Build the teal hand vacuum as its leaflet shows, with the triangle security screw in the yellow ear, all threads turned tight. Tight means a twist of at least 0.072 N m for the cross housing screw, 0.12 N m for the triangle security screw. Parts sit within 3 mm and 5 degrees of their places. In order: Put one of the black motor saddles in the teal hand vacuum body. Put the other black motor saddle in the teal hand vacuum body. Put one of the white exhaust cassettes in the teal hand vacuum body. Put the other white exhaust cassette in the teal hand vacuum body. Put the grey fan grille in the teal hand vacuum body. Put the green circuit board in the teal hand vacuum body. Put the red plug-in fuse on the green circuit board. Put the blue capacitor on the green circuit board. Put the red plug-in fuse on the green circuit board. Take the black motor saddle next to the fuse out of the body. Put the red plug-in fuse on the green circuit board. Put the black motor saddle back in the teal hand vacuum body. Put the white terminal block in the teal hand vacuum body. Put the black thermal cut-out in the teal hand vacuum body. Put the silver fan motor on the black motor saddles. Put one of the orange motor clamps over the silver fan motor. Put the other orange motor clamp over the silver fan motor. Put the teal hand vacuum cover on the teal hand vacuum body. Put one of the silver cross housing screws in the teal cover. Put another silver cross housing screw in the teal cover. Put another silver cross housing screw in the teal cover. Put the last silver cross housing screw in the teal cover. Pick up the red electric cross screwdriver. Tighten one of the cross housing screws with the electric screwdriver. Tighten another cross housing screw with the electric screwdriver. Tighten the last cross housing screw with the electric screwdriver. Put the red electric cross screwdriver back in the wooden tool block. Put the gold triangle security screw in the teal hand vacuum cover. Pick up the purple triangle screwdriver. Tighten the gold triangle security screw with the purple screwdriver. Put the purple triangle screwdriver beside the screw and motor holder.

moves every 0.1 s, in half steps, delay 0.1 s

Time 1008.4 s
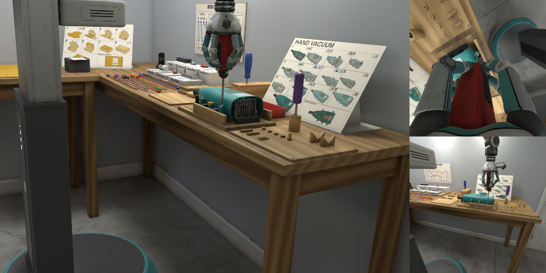C516 R514536576500600500439500579038t500471645i523492645m516521645r484520645l472490645e452395595

Rt498543466
Rt498543466
Rt498543466
Rt498543466r525458456
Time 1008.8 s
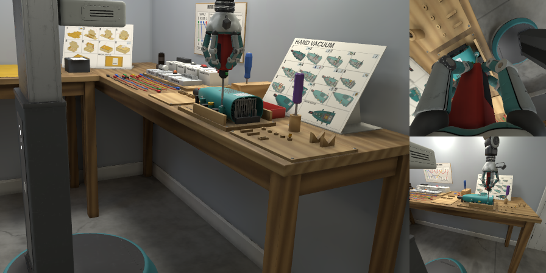C516 R514536576500600500439500579038t500471645i523492645m516521645r484520645l472490645e452395595

Rt498543466
Rt498543466i452508455m478462468l554518440
Rt498543466
R498508499t498543466
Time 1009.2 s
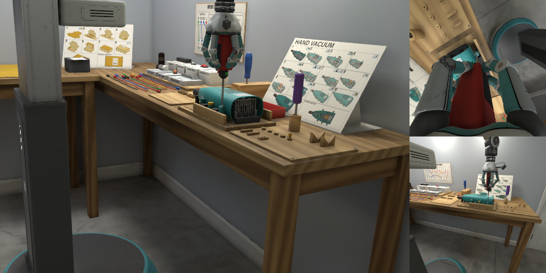C516 R514536576500600500439500579038t500471645i523492645m516521645r484520645l472490645e452395595

Rt498543466
Rt498543466
Rt498543466
Rt498543466m479462468
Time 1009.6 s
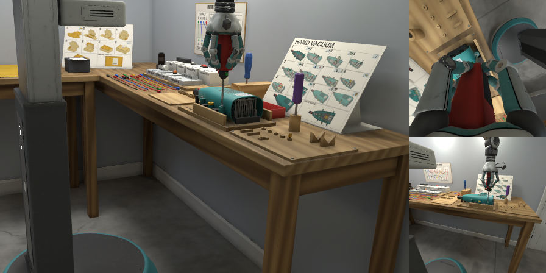C516 R514537576500600500439500579038t500471645i523492645m516521645r484520645l472490645e452395595

Rt498543466r524458456
R497506501t498543466i452508456l555518439
Rt498543466
Rt498543466
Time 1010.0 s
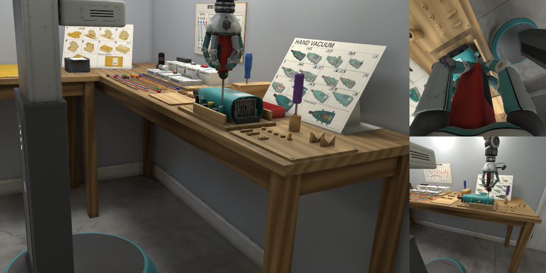C516 R514537576500600500438500579038t500471645i523492645m516521645r484520645l472490645e452395595

R497508501t498543466
Rt498543466
Rt498543466m478463468
Rt498543466l555517438
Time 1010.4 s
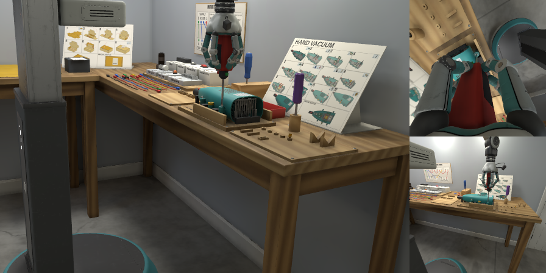C516 R514537576500600500438500578038t500471645i523490646m519520645r486521645l472492645e452395595

Rt498543466l555515437
Rt498543466i452513456m472467469r518456456l555512437
Rt498544466i453517456m467471470r514454456l555506438
Rt498544466m466472469l555505440
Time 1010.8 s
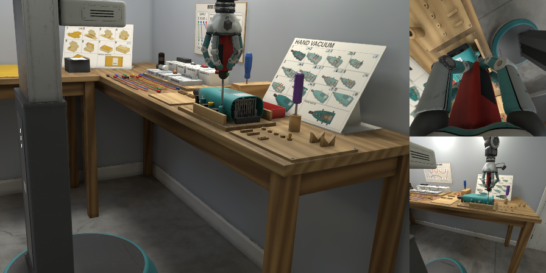C516 R514537576501600500437501577039t500471645i524485646m525516645r492523644l474496644e452395595

Rt498544466i453518456m465472469r513454456l554504443
R497508498t498544466l553503447
Rt499544466i453519456m464473469l553503448
Rt499544465m463473468l553502448
Rt499544465i453519455l554501448
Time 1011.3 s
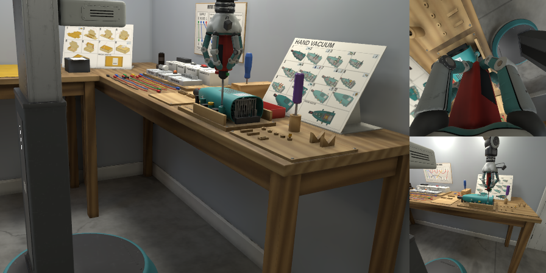C516 R514537576501600500436500577039t500471645i524486646m524516645r492523644l474495645e452395595

Rt499544466m462473468l554500448
Rt499544465i453520455
Rt499544465m461474467l554499447
hold
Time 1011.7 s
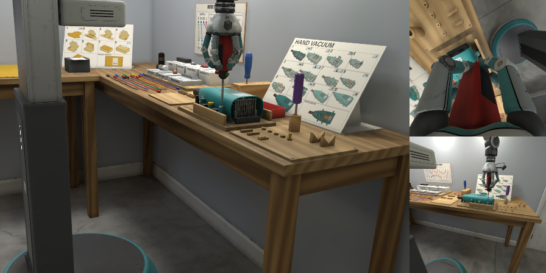C516 R514537576501600500436500577039t500471645i524486646m523517645r492523644l474495645e452395595

Rt499544466i453521455m460474467l554497448
hold
Rt499544466i454521455m459474466r514453456
hold
Rt499544465m458474464r514453455
hold
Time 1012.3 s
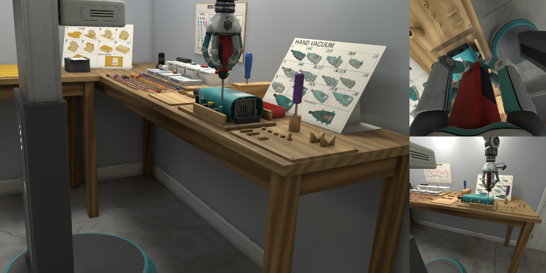C516 R514537576501600500436500577039t500471645i524487646m523517645r491522644l474494645e452395595

Ri454522455m458474464l555497449
hold
R497506501m458474463
R497502501498504499500
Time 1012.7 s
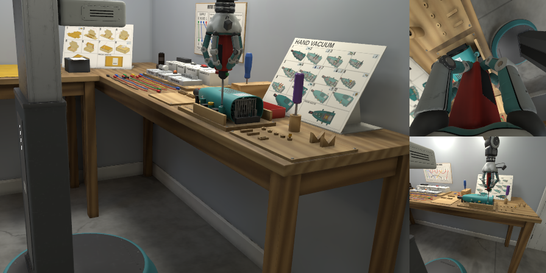C516 R514537576500600500436500577039t500471645i524488646m522518645r490522644l474493645e452395595

R498500499498502499500
R498496499501500498500m458474463r516454454l555499448
R498494499501496498500
R498494499498494499500
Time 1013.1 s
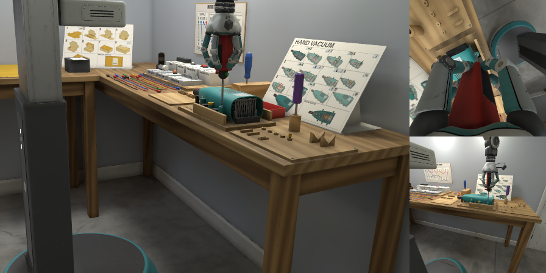C516 R514537576500600500433500574038t500471645i523489646m519520646r488521645l473492646e452395595

R498494499498492499500
R498494499499492497500i455519455m461472462r520455453l556503447
R498494499499494497500
R500494500501494498500m464470463l556506447
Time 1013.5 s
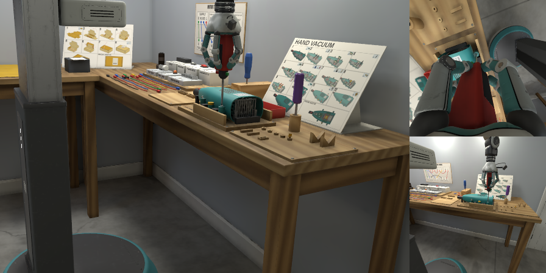C516 R514537576500600500425500567038t500471645i522492645m515522645r484520645l472489646e452395595

R500494500500492500500
R500496500498492499500l556509447
R500496500499492497500i456515457m468469465l556511447
R500496500501492498500
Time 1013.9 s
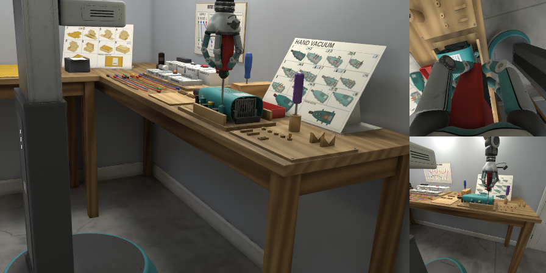C516 R514536575500600500419500559038t500471645i521494645m511523645r481518645l471486646e451395595

R500496500501492498500t499544466i457512458m471468466r527459454l556514447
R499496502500492500500
R499496502500492500500t499544465i457510458m475467466r530460454l556517446
R499494502501490498500
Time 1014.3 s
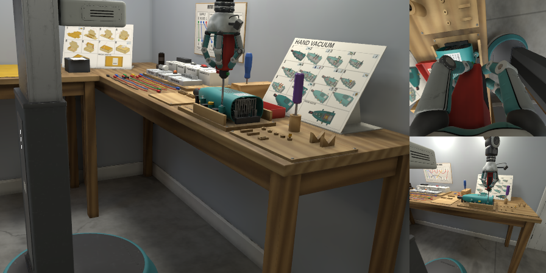C516 R514536575500600500414500551039t500471645i520496644m507524645r477516645l470484646e452395595

R499494502501492498500t499544465i457508458m478466467l556519446
R499490502t499544466i457507459m479465468r533462454l555521446
R499486502t498543465i457506459m480465468l555522446
R496488502t498543465i457505459m481464468
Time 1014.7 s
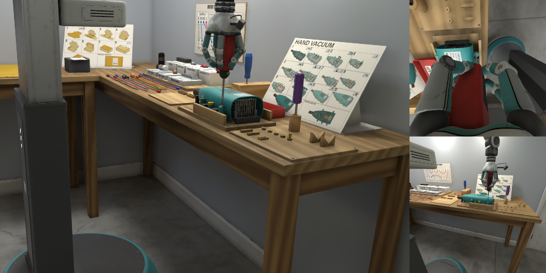C516 R514536575500600499412501547039t500471645i519497644m506524644r476516645l470484646e451395595

R496490500t498543465m481464468r534463454l555522446
Rt498543466i457504459m482464469l555522446
Rt498543466m482463469r534463454l555523446
Rt498543466i456503459m482463469r534463454
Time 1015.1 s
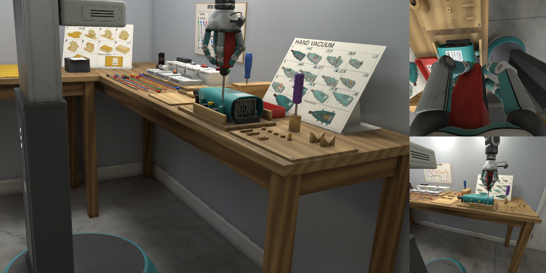C516 R514534575501600500412500547039t500471645i519496644m507523644r477517645l470485646e450394595

Rt498543466m482463469r534463454
R495490504t498543466i456502459m482463468l555523445
R491476511501504498500t498543466m482463468
R485464524501510498500t498543466l555523443
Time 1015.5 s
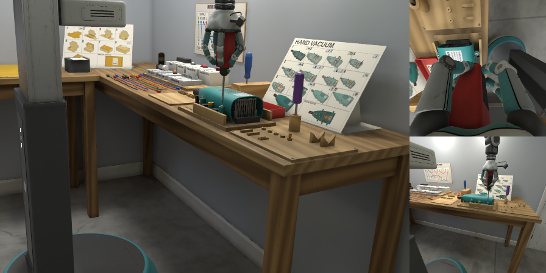C516 R514533576501600500412501548038t500471645i520495645m510523645r479518645l469487646e449393596

R475462544500518500500t498543466i455503458l556522441
R467468562500522500500t498543466r532462454l556522439
R458478575501528498500t498544466l556521439
R455488580501530498500t498544465m479463467l556520439
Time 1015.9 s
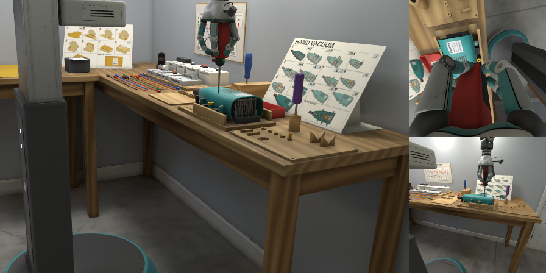C516 R508527586501600500420501560038t500471645i520493645m513522645r482519645l470489646e440387602

R458496575501528498500t498544465m478464467l556519438
R464506567501524498500t498544465r529460454
R470514552501520498500t498543466
R479520539502514501500t498543466
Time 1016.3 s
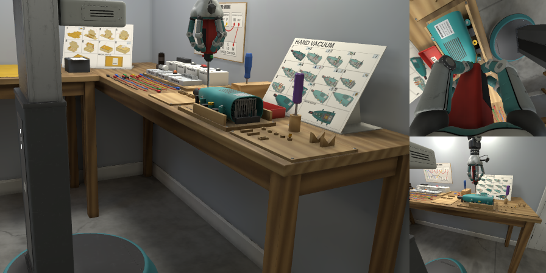C516 R500527602503600499434502575038t500471645i521492645m514521645r483520645l470490645e435385608

R486522522502510501500t498543466
R494520510t498543466r528460454
Rt498543467
Rt498543467
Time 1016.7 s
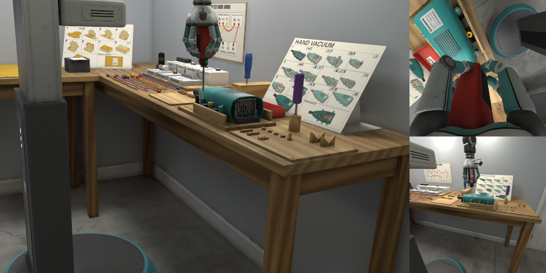C516 R498532607503600500438502579038t500471645i521492645m514521645r483520645l470489645e438386609

R498496499t498543467
Rt498543466
Rt498543466
Rt498543467
Rt498543467
R499498497t498543467m478464467
Rt498543466
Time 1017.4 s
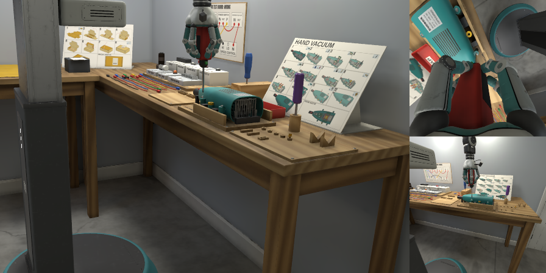C516 R498532607503600500438502579038t500471645i521492645m514521645r483519645l470489645e438386609

Rt498543466
Rt498543467
Rt498543467
R495496504t498543467i454506458
R492498509502500501500t498543467
R489502510t498543466
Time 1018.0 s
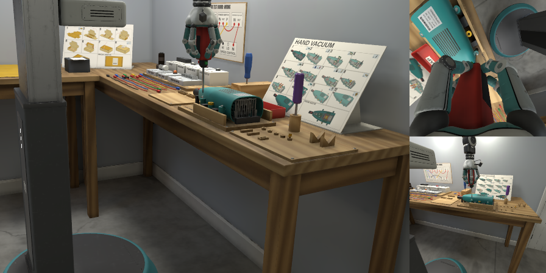C516 R497533608502600500438501579038t500471645i521492645m514521645r483520645l470489645e438386609

R487506506t498543466
R489508503t498543467
R494510501t498543467r527459453
R497510501t498543467
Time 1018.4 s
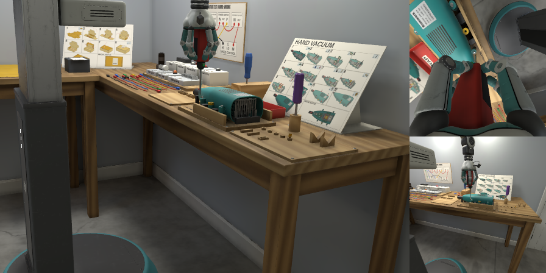C516 R496535609502600500438501579038t500471645i521492645m514521645r483519645l470489645e439386610

R498508499t498543467
R499504497t498543467l556519439
Rt498543467
R502496497t498543467
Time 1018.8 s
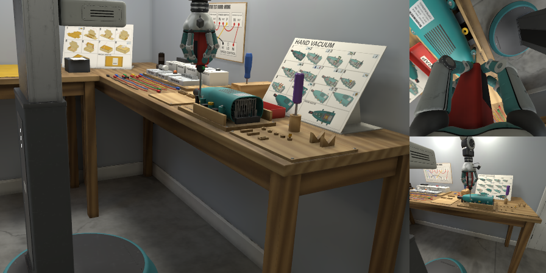C516 R496537609502600500438501579038t500471645i521492645m514521645r483519645l470489646e441387610

R502496497t498543467
Rt498543467m479464467
R499498497t498543467
Rt498543467
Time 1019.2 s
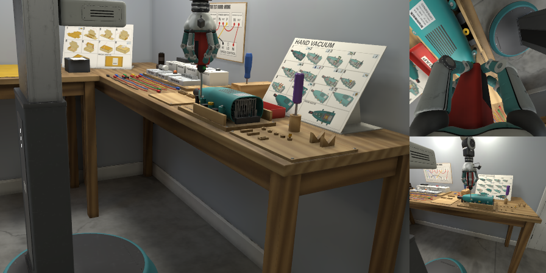C516 R497537609502600500438501579038t500471645i521492645m514521645r483519645l470489645e441387609

R501496498t498543467l556519438
R502496497t498543467
Rt498543467
R499498497t498543467
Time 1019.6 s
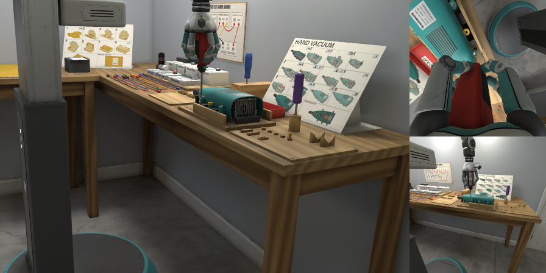C516 R497536609502600501438500579038t500471645i521492645m514521645r483519645l470489645e441387609

R499498497500500500500t498543467
Rt498543467
Rt498543467m479463467
R498498499t498543467
Rt498543467
R498496499t498543467
R498490499t498543467
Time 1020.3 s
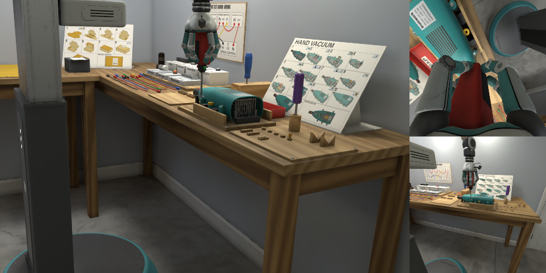C516 R497536609501600501438500579038t500471645i521492645m514521645r483519645l470489645e442388609

R498484499t498543467i455506459r527459453
R499482497t498543467
R502484497t498543467
R506488494t498543467
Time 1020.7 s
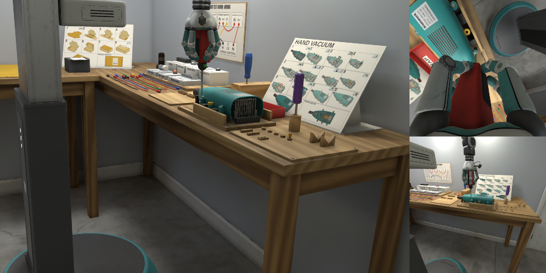C516 R497534608502600501438500579038t500471645i521492645m514521645r483519645l470489645e439386609

R507492493t498543467
Rt498543467
Rt498543467
Rt498543467
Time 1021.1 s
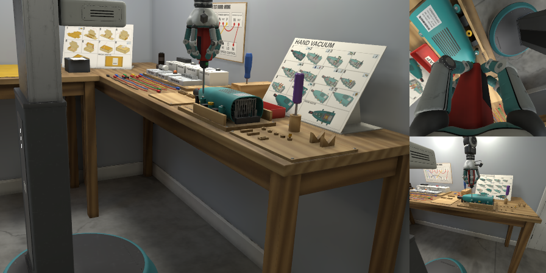C516 R498533607502600501438500579038t500471645i521492645m514521645r483519645l470489645e439386609

Rt498543467
Rt498543468r526459453
R500504500t498543468
R500510500t498543467
R500512500t498543467
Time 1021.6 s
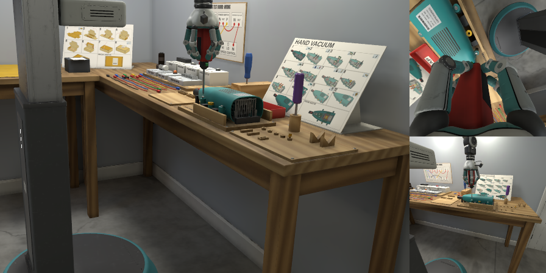C516 R499535608501600501438500579038t500471645i521492645m514521645r483519645l470489645e441387609

R498508499t498543467
R498506499t498543467
R498506499t498543468m480463467
R498506499t498543467
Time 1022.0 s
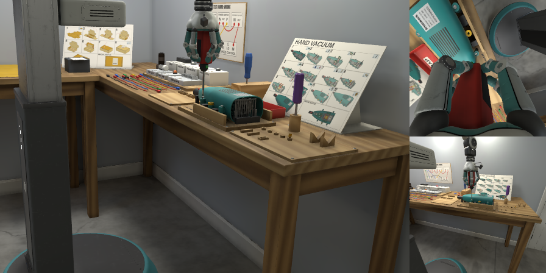C516 R498536608501600501438500579038t500471645i521492645m514521645r483519645l470489645e442388609

Rt498543467
Rt498543467
R498508499t498543467
Rt498543467
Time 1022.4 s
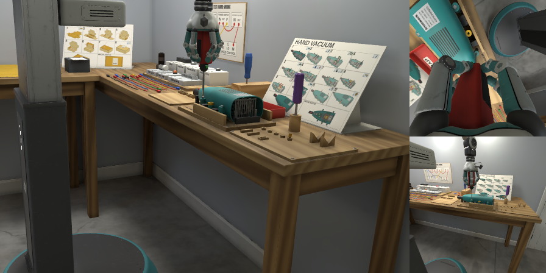C516 R498536608501600501438500579038t500471645i521492645m514521645r483519645l470489645e442388609

R498506499t498543467
Rt498543467
Rt498543467
R498506499t498543467
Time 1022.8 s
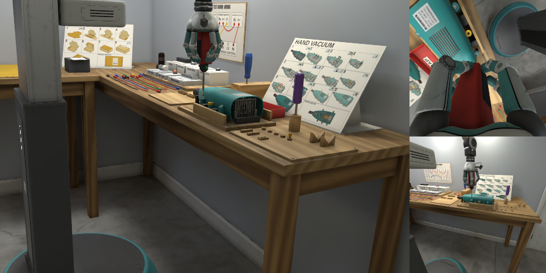C516 R498536608501600501438500579038t500471645i521492645m514521645r483519645l470489645e442388609

Rt498543467r526458453
Rt498543467
Rt498543467
Rt498543468
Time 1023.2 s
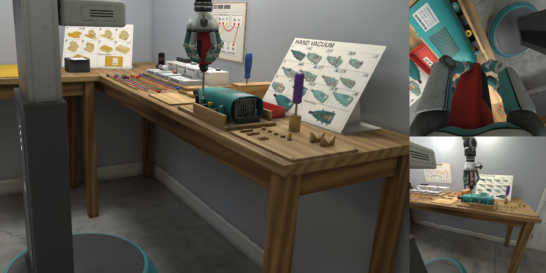C516 R498536608501600501438500579038t500471645i521492645m514521645r483519645l470489645e442388609

Rt498543468
Rt498543468
Rt498543468
R500506500t498543468
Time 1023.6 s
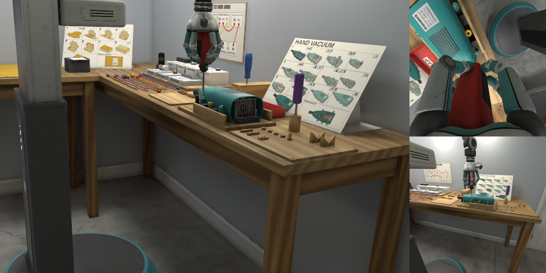C516 R498536608501600501438500579038t500471645i521492645m514521645r483519645l470489645e442388609

Rt498543468
R498506499t498543468
R498508499t498543468
Rt498543468m480463468
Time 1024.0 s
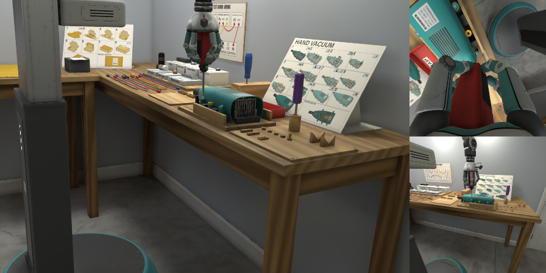C516 R498536608501600500438500579038t500471645i521492645m514521645r483519645l470489645e443388609

Rt498543468
Rt498543468
Rt498543468r525458453
Rt498543468
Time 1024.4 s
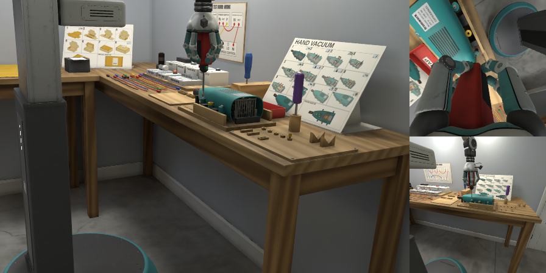C516 R498536608501600500438500579038t500471645i521492645m515521645r483519645l470489645e443388609

Rt498543468
Rt498543468
R498508499t498543468i455506460
Rt498543468
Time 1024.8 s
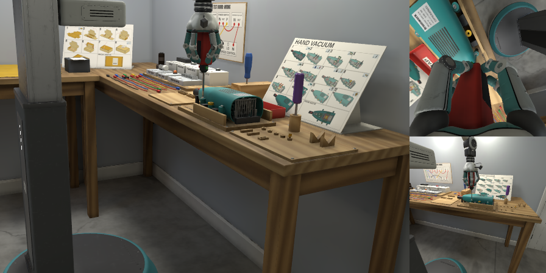C516 R498537608501600500438500579038t500471645i521492645m514521645r483519645l470489645e443388609

Rt498543468
Rt498543468
Rt498543468
Rt498543468
